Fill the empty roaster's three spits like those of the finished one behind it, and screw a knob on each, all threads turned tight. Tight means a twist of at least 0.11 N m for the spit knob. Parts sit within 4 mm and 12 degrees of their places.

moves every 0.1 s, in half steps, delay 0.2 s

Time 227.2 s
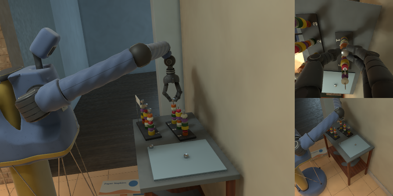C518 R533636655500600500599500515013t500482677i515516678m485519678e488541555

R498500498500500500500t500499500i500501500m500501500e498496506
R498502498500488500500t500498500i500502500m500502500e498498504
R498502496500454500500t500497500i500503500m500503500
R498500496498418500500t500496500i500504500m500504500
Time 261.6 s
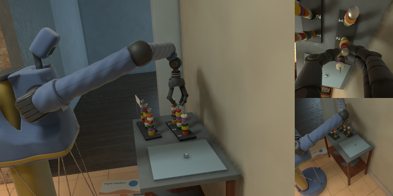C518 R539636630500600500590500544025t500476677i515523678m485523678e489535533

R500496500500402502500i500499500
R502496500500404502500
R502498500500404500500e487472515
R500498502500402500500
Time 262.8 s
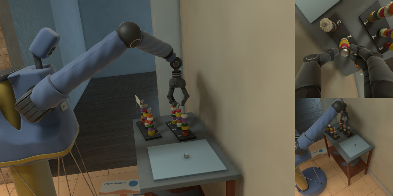C518 R540636630500600500408500539029t500473677i515525678m485525678e478513542

R498496502500394500500
R498496504500392500500e472472532
R496496504500392500500
R496496504500394500500
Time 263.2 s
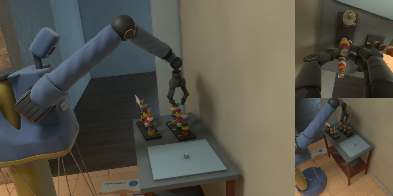C518 R540636631500600500408500460029t500473677i515525678m485525678e472505548

R496496504500394500500
R496498502500394500500e469476540
R496498502500396500500
R496496502500400500500e486492523
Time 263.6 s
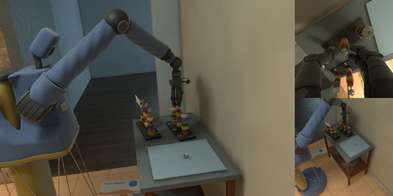C518 R540636631500600500469500405029t500473677i515525678m485525678e464498556

R496496500500406500500e504504504
R498498500500408500500e506508498
R496498500500408500500t500504500i500496500m500497500e506508500
R496496500498408500500t500505500i500494500m500495500e506506500
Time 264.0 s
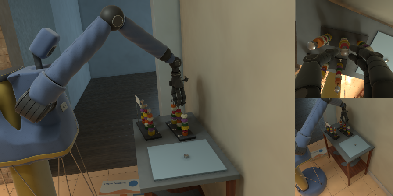C518 R539636631500600500544500410029t500473677i515525678m485525678e459494561

R496496502498408500500t500505500i500494500m500495500e508506503
R496498502500432500500t500505500i500494500m500495500e508508503
R498498500500470500500t500505500i500494500m500495500
Rt500500499i500494500m500495500
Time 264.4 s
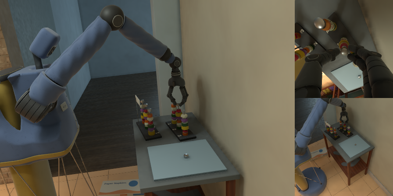C518 R539636631500600500592500461021t500478677i515520678m485521678e459494561

Rt500500499i500499499m500495500
R498500502500530500500t500506498i500496498m500498499
R498498504500574500500t500511497i500494497m500496498
R498498502500600500500t500515495i500490496m500492496
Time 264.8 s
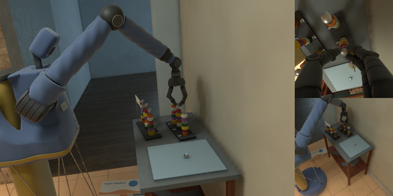C518 R539636631500600500596500474017t500478677i515516679m485517679e459494560

R500500502500606500500
R500498502500606500500
R500498502500608498500t500512495
R500500502500608498500e544552467
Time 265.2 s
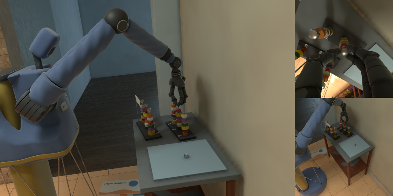C518 R539636631500600500558500419013t500480677i515516678m485516678e466499554

R500498502500608500500
R500498500500606500500
R500500500500602500500
R498500500500602500500
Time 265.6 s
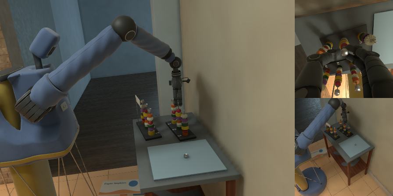C518 R540635631500600500479500402013t500481676i515516678m485517678e474508546

R498498500500602500500
R498500500498602498500
R498500500498602498500e520538495
R498498500500600500500
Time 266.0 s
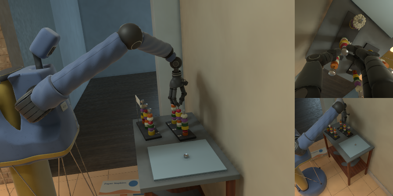C518 R540635631500600501415500447013t500480676i515516678m485517677e480518540

R496500500500600500500
R496500498500598500500e519538493
R496500500500598498500
R496500500500598498500
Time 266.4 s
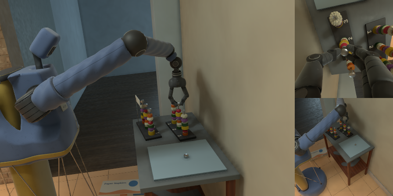C518 R540635630500600500402500522013t500481676i515516678m485517677e485525537

R496500500500596500500e514534497
R496500500500598500500
R494500500500596500500
R494500500500594500500e512530501
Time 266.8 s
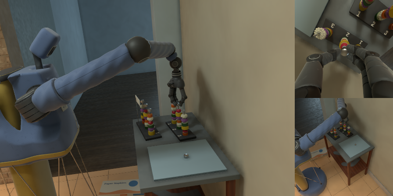C518 R540635630500600500444500583013t500481676i515516678m485517677e488532534

R494500502498594498500
R494500502498594498500e508520507
R496500502500594500500e504512504
R496500502500592500500e502506506
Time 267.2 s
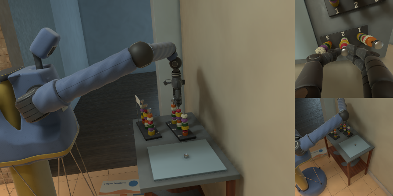C518 R540635630500600500514500599013t500481676i515516678m485517678e490538533

R496500502500592498500e501506508
R496500502500592498500e502504506
R496500502500594500500e501504508
R496500502500572500500
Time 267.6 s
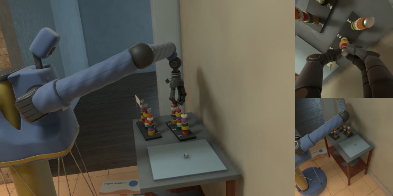C518 R539635630500600500576500565013t500481676i515517678m485517678e490539533

R496500502500532500500
hold
hold
R496500500498502500500t500508498i500492498m500493498e495490510
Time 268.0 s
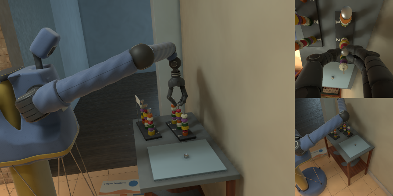C518 R539635631500600500598500520013t500481676i515517678m485517678e491540533

R498500500498504500500t500503499i500497499m500498499e493484512
R496500500500500500500t500499500i500501500m500501500e497492508
R496500500500488500500t500498500i500502500m500502500
R498500500500454500500t500497500i500503500m500503500
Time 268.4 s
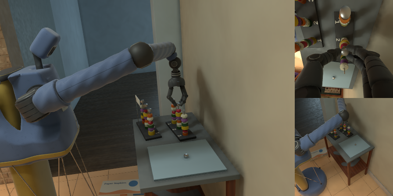C518 R539635630500600500599500517014t500481676i515517678m485517678e490537533

R498500500498418500500t500496500i500503500m500504500
R498500502498402500500t500495500i500506500m500505500e489474515
R498498504500402502500i500505499
R498494502500402502500i500503499
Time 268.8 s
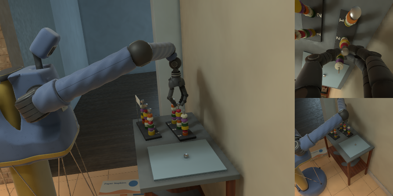C518 R539636630500600500587500549021t500478676i515522679m485521678e489535533

R500496500500402500500e489474515
R502498500500402500500i500499500
R500496502500402500500e485470515
R500498502500402500500
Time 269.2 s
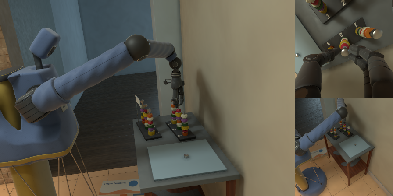C518 R539636630500600500530500595029t500474676i515526678m485524678e486528535

R498496502498402500500
R500496502498404500500e482472523
R500496504500400500500
R500496504500398500500e480470523
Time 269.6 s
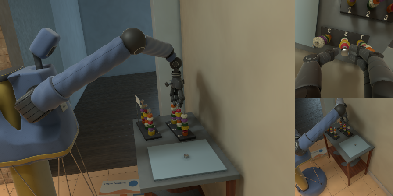C518 R540636630500600500456500590028t500474676i515525678m485524678e482521538

R498498504500398500500
R498496504500398500500e478470529
R498496504500398500500
R498496504500394500500
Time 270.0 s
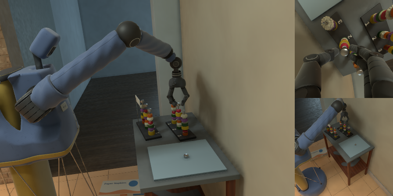C518 R540636630500600500405500533028t500474676i515525678m485524678e477513543

R498498504500394500500e473470536
R498498504500394500500
R496496504500392500500
R496496502500392500500
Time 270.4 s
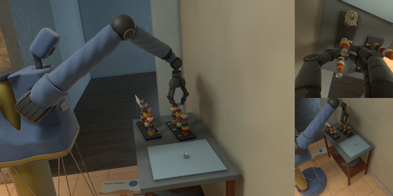C518 R540636631500600500411500454028t500474676i515525678m485524678e471505549

R498496502500394500500
R496496504500394500500
R496498504500398500500
R496496502500404500500e486492523
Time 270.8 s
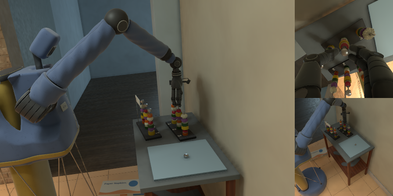C518 R540636631500600500475500403028t500474676i515525678m485524678e464498556

R496496500500406500500e499500508
R496498500500408500500e506506500
R496498500500408500500t500505500i500496500m500496500e506508498
R496498500498406500500e506508500
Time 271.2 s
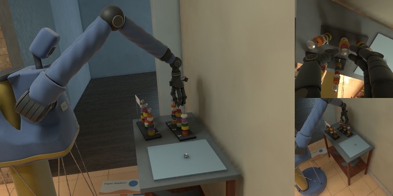C518 R539636631500600500549500413028t500474676i515525678m485524678e459494561

R496496500498410500500t500505500i500496500m500496500e506506500
R498496502500444500500t500505500i500496500m500496500
R498498502500480500500t500500501i500496500m500496500
Rt500499500i500496500m500496500
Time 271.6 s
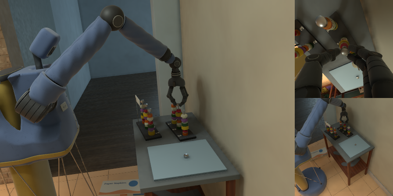C518 R539636631500600500594500465020t500478677i515521678m485521678e459494561

R498498502500506500500i500496500m500501500
R498498502500542500500t500504499i500499500m500499500
R498498502500584500500t500509497i500497498m500496498
R500498502500606500500t500513495i500494497m500492497
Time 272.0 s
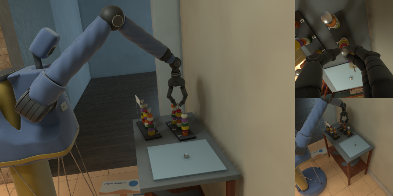C518 R539636631500600500596500472018t500478677i515517678m485518678e459494561

R500500502500608498500t500513495i500492497m500491497
R500498502500608498500t500512496
R500498502500608500500
R500500502500608500500e544554467
